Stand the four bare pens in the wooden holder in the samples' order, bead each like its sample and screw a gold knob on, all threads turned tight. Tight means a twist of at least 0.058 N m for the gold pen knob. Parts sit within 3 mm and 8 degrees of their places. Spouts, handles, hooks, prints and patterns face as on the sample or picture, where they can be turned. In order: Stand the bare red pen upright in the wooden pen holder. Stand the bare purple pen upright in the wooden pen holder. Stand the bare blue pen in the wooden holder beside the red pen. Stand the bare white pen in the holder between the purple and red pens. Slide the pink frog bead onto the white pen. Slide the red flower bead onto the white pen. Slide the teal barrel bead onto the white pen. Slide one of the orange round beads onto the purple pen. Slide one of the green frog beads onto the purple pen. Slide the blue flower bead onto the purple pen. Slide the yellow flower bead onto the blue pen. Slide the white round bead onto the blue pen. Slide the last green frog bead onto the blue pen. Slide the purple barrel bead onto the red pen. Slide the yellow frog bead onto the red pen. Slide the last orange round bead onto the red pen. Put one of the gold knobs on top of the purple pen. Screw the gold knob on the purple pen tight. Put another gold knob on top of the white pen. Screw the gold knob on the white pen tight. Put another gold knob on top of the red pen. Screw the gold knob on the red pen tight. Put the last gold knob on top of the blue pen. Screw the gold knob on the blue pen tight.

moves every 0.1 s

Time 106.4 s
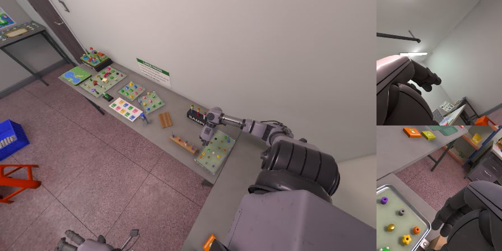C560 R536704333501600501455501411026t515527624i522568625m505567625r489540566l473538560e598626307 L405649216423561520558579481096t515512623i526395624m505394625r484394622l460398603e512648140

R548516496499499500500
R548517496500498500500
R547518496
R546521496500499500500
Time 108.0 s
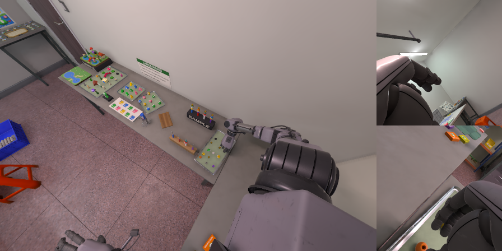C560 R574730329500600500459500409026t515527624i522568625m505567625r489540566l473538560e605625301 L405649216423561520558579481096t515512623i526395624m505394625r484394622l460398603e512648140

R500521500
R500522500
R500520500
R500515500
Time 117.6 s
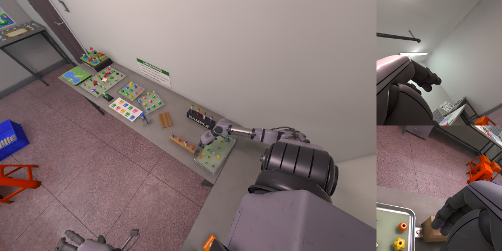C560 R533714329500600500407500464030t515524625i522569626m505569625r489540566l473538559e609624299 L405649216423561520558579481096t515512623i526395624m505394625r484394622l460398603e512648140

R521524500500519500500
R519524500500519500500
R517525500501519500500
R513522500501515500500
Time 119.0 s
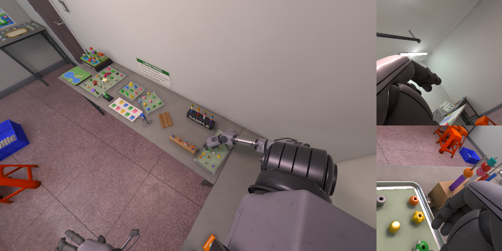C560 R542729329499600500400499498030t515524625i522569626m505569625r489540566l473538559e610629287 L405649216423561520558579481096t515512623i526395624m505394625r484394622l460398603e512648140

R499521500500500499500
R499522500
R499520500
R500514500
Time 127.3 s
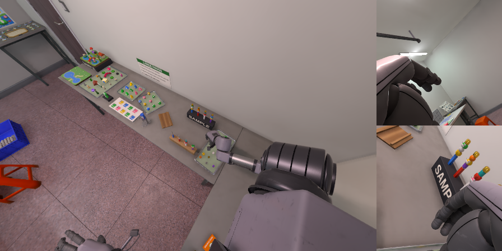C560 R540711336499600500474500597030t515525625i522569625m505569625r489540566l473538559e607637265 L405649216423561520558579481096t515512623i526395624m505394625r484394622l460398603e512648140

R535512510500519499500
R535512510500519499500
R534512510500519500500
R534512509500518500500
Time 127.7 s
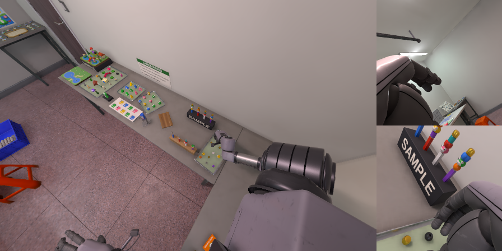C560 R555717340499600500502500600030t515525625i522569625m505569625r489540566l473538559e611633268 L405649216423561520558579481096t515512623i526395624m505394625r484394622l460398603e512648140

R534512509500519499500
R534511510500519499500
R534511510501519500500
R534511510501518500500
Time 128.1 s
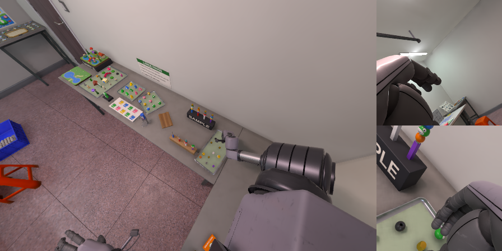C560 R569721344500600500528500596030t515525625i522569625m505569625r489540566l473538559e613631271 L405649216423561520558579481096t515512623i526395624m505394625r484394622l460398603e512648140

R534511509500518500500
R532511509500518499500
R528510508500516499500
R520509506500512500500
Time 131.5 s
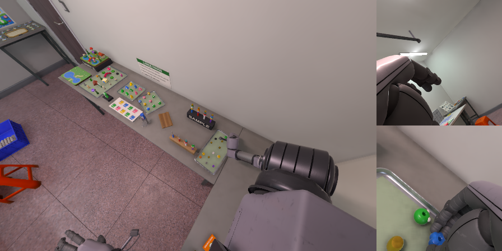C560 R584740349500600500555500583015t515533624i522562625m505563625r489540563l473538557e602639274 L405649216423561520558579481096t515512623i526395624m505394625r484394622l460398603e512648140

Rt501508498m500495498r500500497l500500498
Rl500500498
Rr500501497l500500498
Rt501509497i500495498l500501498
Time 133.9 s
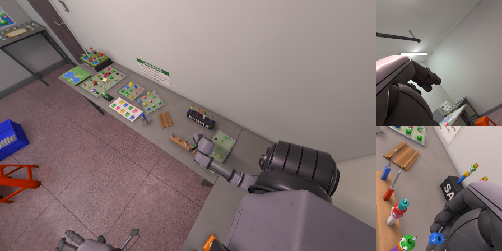C560 R513700329500600500476500597015t515533624i522562626m505563625r488543556l472540551e580650251 L405649216423561520558579481096t515512623i526395624m505394625r484394622l460398603e512648140

R487495497500495500500
R495498499
hold
R500500500
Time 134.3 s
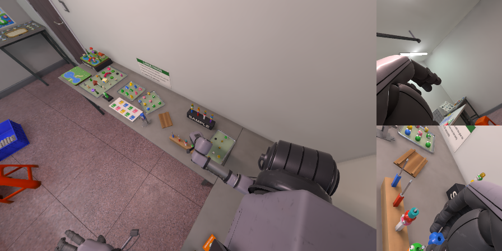C560 R509698328501600500472500596015t515533624i522562626m505563625r488543556l472540551e577651250 L405649216423561520558579481096t515512623i526395624m505394625r484394622l460398603e512648140

hold
R500501499500499500500
R500503499500498501500
R499505499500498501500
R499508499500498501500
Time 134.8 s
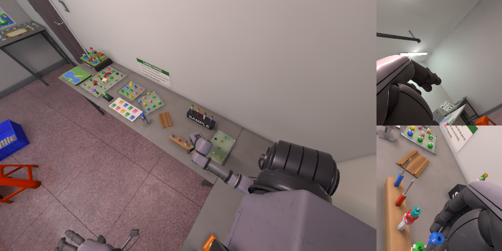C560 R509700328500600500469500595015t515533624i522562626m505563625r488543556l472540551e578651250 L405649216423561520558579481096t515512623i526395624m505394625r484394622l460398603e512648140

R499511499500498501500
R500514499
R500515500500499500500
R499515500
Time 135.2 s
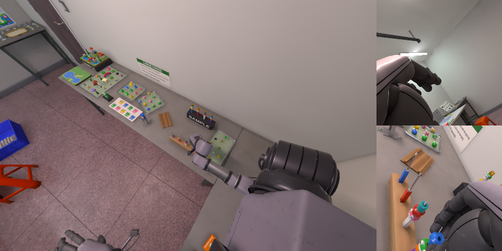C560 R509705327499600500467500595015t515533624i522562626m505563625r488543556l472540551e578651250 L405649216423561520558579481096t515512623i526395624m505394625r484394622l460398603e512648140

R499513500
R500510500
R500506500
Rt501511497
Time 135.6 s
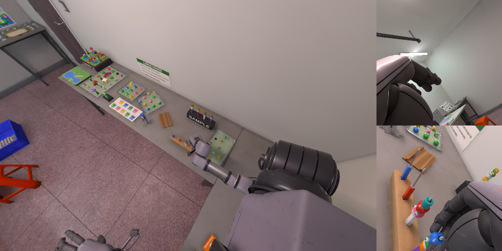C560 R508709328499600500467499595015t515533624i522561626m505563625r488543556l472540551e577651250 L405649216423561520558579481096t515512623i526395624m505394625r484394622l460398603e512648140

hold
hold
Rt501508498i500496498m500496498
Rt500502500i500499500m500499500
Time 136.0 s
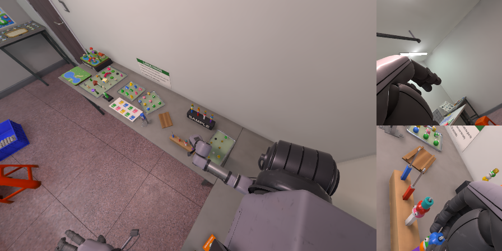C560 R508709328499600500467499595015t515532625i522561625m505563625r488543556l472540551e577651250 L405649216423561520558579481096t515512623i526395624m505394625r484394622l460398603e512648140

Rt500499500i500501500m500501500
hold
Ri500501500m500501500
Rt500499500i500502500m500501500
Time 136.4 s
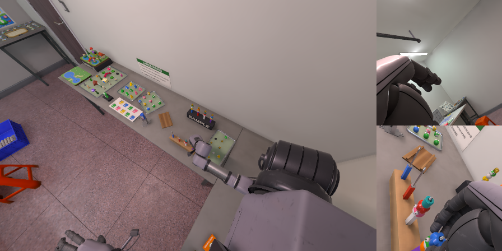C560 R509709327499600500467499595018t515531625i522563626m505564625r488543556l472540551e577651250 L405649216423561520558579481096t515512623i526395624m505394625r484394622l460398603e512648140

Rt500497500i500504500m500504500
Rt500494500i501505500m500506500r500498503l500499503
Rt500496500m500504500r500499505l501498505
Rm500501500r500499505l501498506
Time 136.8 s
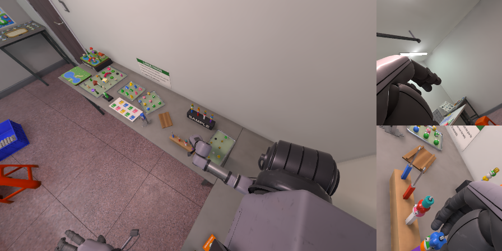C560 R509709327499600500467499595028t515526625i522568626m505569625r488542560l473539554e577651250 L405649216423561520558579481096t515512623i526395624m505394625r484394622l460398603e512648140

Rm500499500r500499505l500499505
Rr500499504l500499504
Rm500499500r500499504
hold
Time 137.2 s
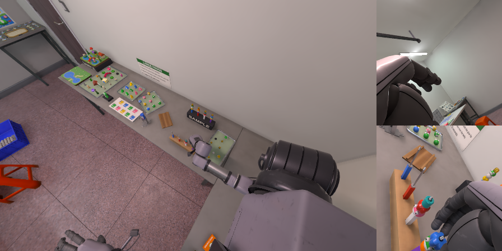C560 R509709327499600500467499595028t515525625i522568626m505568625r489541565l473537559e577651250 L405649216423561520558579481096t515512623i526395624m505394625r484394622l460398603e512648140

hold
R500495500
R501490500
R507484498500502500500
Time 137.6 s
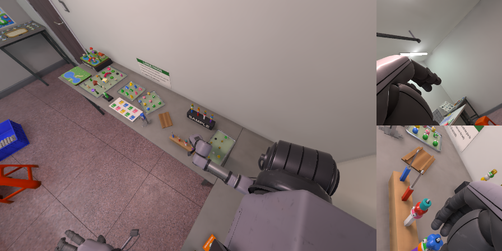C560 R509706327499600500468499595028t515525625i522568626m505568625r489541566l473537559e578651250 L405649216423561520558579481096t515512623i526395624m505394625r484394622l460398603e512648140

R514483496500505500500
R524495494500510500500
R530510492500514500500t500499500i500501500m500501500
R533527491500518499500
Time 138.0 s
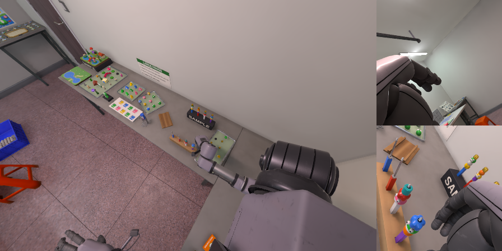C560 R519706325499600501483499599028t515525625i522569626m505568625r489541566l473537559e584648247 L405649216423561520558579481096t515512623i526395624m505394625r484394622l460398603e512648140

R530538492500519499500
R525544493499519499500m500501500
R519542495500518500500
R511532497500514500500
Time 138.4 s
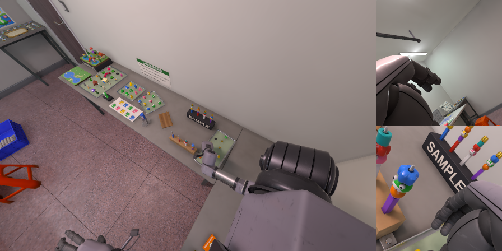C560 R529723322500600500510500600030t515525625i522569626m505569625r489541566l473537559e584648245 L405649216423561520558579481096t515512623i526395624m505394625r484394622l460398603e512648140

R506521498500509500500
R503511499
hold
hold
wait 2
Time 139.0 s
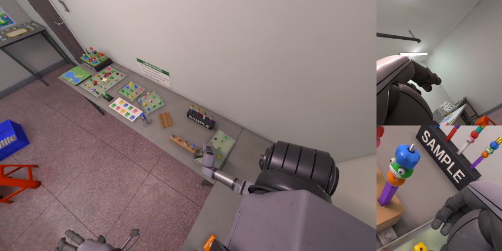C560 R530727322500600500515500599030t515525625i522569626m505569625r489541566l473537559e583649246 L405649216423561520558579481096t515512623i526395624m505394625r484394622l460398603e512648140

R500504500
R500509500
R500517501
R500522501500501499500
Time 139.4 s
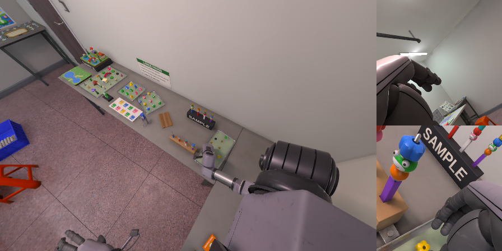C560 R530731322500600500515500599030t515525625i522569626m505569625r489541566l473537559e581649247 L405649216423561520558579481096t515512623i526395624m505394625r484394622l460398603e512648140

R500522500
R499520500
R500514500
R500508500
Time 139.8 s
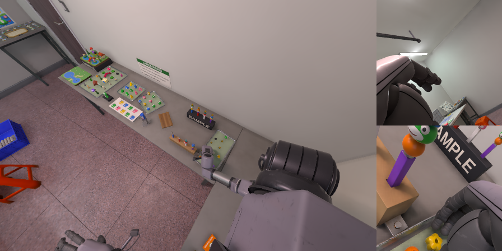C560 R530739322501600500516500599030t515525625i522569626m505569625r489541566l473537559e578651249 L405649216423561520558579481096t515512623i526395624m505394625r484394622l460398603e512648140

R500503500
hold
hold
Rt500503500i500497500m500498500
Rt500506500i499494500m500495500
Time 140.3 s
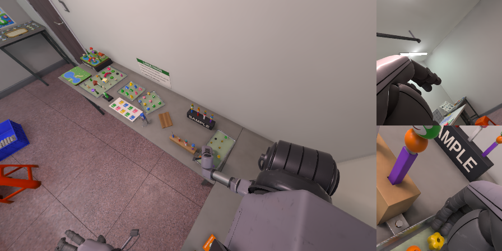C560 R530740322501600500516500599027t515526625i522568626m505568625r489541566l473537559e577651249 L405649216423561520558579481096t515512623i526395624m505394625r484394622l460398603e512648140

Rt500506500i499494500m500495500
Rt500506500i499494500m500495500
Rt500505500i499494500m500495500
Rt500501500i499493500m500495500
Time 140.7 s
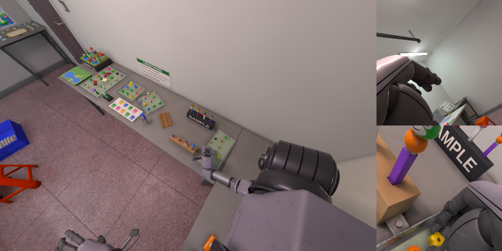C560 R530740322501600500516500599016t515531625i522561626m505563626r489541566l473537559e577651249 L405649216423561520558579481096t515512623i526395624m505394625r484394622l460398603e512648140

Rt501504499i500497499m500499499
Rt501509497i500497498m500498498r500500499l500501499
Rt502515496i500496498m500497498r500500497l500500497
Ri500494498m500495498
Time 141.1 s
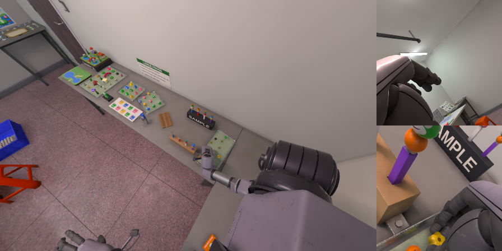C560 R530740322501600500516500599015t515532624i522561626m505563625r489541564l473538557e577651249 L405649216423561520558579481096t515512623i526395624m505394625r484394622l460398603e512648140

R500500500i499493498r500500497l500500498
Rm500494498r500500497l500500498
Rl500500498
Rr500500497l500500498
hold
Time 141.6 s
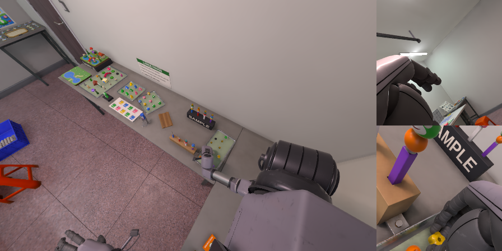C560 R530740322501600500516500599014t515532625i522561626m505563625r489541560l473537554e577651249 L405649216423561520558579481096t515512623i526395624m505394625r484394622l460398603e512648140

R500499500r500501497l500501498
R500492500
R500483500
R499470501500501500500r500501498l500501498
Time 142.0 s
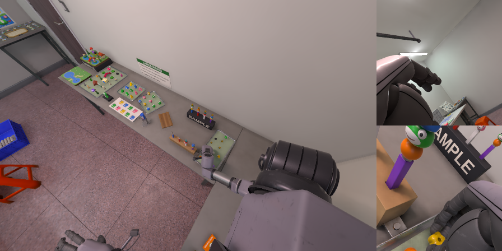C560 R530736322501600500516500599014t515532625i522561626m505563625r488542557l473538553e579650248 L405649216423561520558579481096t515512623i526395624m505394625r484394622l460398603e512648140

R496459502500502500500
R492451504500502500500
R487450507500502500500
R480452511500503500500
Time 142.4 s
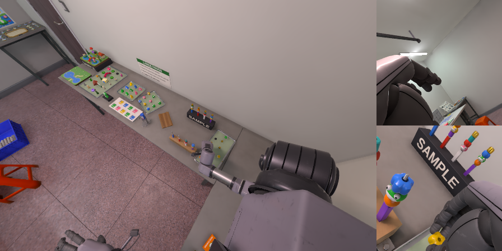C560 R527718324500600500519500598014t515532625i522561626m505563625r488542556l472539551e581649245 L405649216423561520558579481096t515512623i526395624m505394625r484394622l460398603e512648140

R473457514500503500500
R466464518500503500500
R462471520500503500500
R458478522500503500500
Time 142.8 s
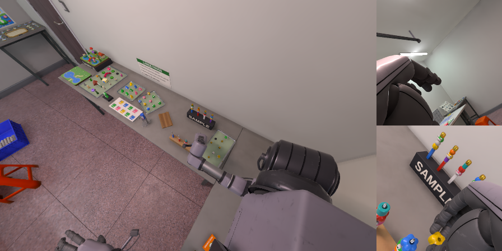C560 R514702331500600500523500597014t515532625i522561626m505563625r488542556l472539551e569653251 L405649216423561520558579481096t515512623i526395624m505394625r484394622l460398603e512648140

R455483524500503500500
R453488525500503500500
R452492526500502500500
R451495526500502500500
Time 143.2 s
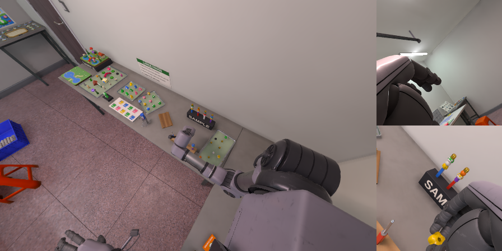C560 R494696341500600500527500596014t515532625i522561626m505563625r488542556l472539551e548654262 L405649216423561520558579481096t515512623i526395624m505394625r484394622l460398603e512648140

R453498525500503500500
R455502523500503500500
R459504521500503501500
R470505516t500512497r500501500l500501500
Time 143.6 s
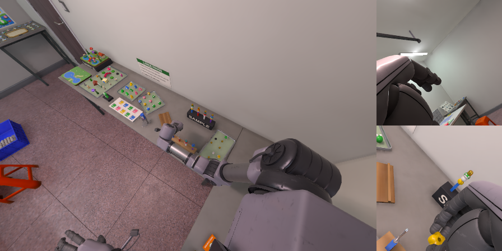C560 R476697351500600499531501595014t515532625i522561626m505563625r488542556l472539551e529649273 L405649216423561520558579481096t515512623i526395624m505394625r484394622l460398603e512648140

R480504511
R492503505
R497501502
hold
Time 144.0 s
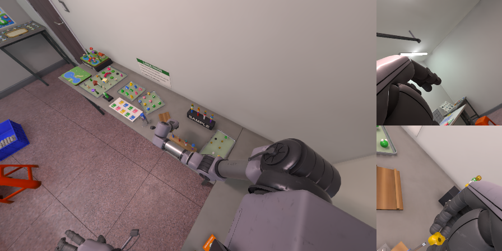C560 R470698354500600500531501595014t514532625i522561626m505563625r488543556l472540551e524646276 L405649216423561520558579481096t515512623i526395624m505394625r484394622l460398603e512648140

hold
R500501500500502500500
R499503501500503500500
R497505501501503500500t502512496
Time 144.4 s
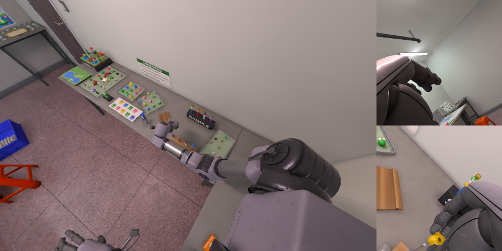C560 R470699354499600500534500594014t514532625i522561626m505563625r488543556l472540551e523646276 L405649216423561520558579481096t515512623i526395624m505394625r484394622l460398603e512648140

R497507502501504499500
R498510501
R498512501500502500500
R499515500
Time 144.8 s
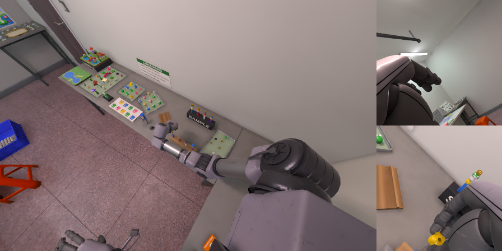C560 R469703355500600500538500593014t514532624i522561626m505563625r488543556l472540551e521645278 L405649216423561520558579481096t515512623i526395624m505394625r484394622l460398603e512648140

R500517499
R501520499
R501522500
R500521500
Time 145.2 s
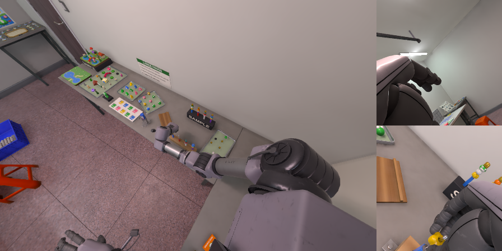C560 R469712354500600500538500593014t514532624i522561626m505563625r488543556l472540551e520644279 L405649216423561520558579481096t515512623i526395624m505394625r484394622l460398603e512648140

R500518500
R500513500
R501508500
R500503500
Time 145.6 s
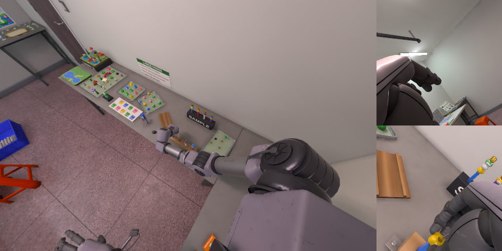C560 R469717354500600500538500593014t514532624i522561626m505563625r488543556l472540551e519643280 L405649216423561520558579481096t515512623i526395624m505394625r484394622l460398603e512648140

hold
hold
R500501500500498500500t503512497
R500501500500496500500
R501500499500494500500
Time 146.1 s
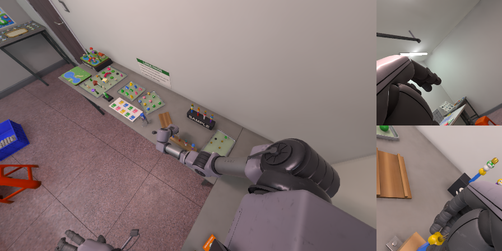C560 R469717355500600501535499594014t515532625i522561626m505563625r488543556l472540551e519643280 L405649216423561520558579481096t515512623i526395624m505394625r484394622l460398603e512648140

R500500499500493500500
R500501500500493500500
R500501500500495500500
R500500500500497500500
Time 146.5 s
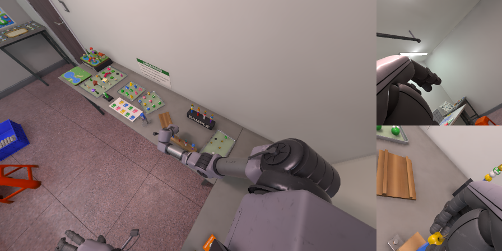C560 R469717355500600501526499596014t515532625i522561626m505562625r488543556l472540551e522645279 L405649216423561520558579481096t515512623i526395624m505394625r484394622l460398603e512648140

R500500499
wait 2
Rt500506498i500497499m500498499
Rt501500500i500499500m500499500
Rt500499500i500501500m500501500
hold
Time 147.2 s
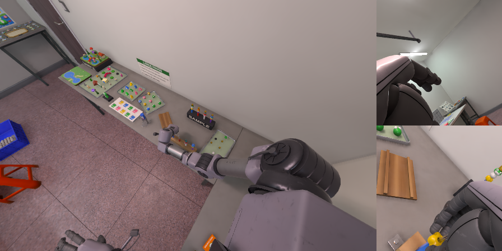C560 R469716354500600501525499597017t515530625i522562626m505563625r488543556l472540551e522645278 L405649216423561520558579481096t515512623i526395624m505394625r484394622l460398603e512648140

R500501500t500499500i500501500m500501500
Ri500501500m500502500
Rt500495500i501505500m500505500
Ri501506500m500505500r500498504l500499504
